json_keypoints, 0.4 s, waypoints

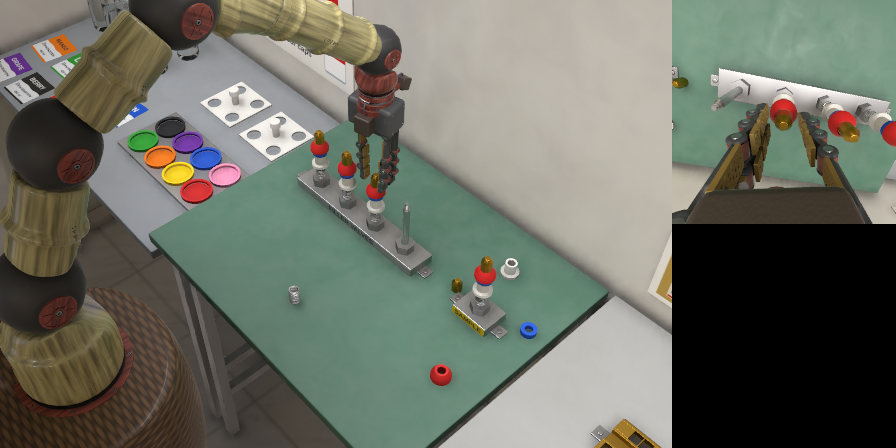R 672 5 166, 0 0 -100, -23 97 0, 36. Base. Camera -88 -809 1203, 43 53 -73, 76 -65 -3
{"arm": {"points": [671.8, 5.3, 285.8, 678.8, -21.8, 165.9, 665.9, 32.2, 165.8]}, "base": [0.0, 0.0, 0.000]}

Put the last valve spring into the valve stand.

{"arm": {"points": [649.7, 2.8, 308.1, 664.2, -22.3, 188.2, 636.4, 27.6, 188.0]}, "base": [0.1, 0.0, 0.000]}
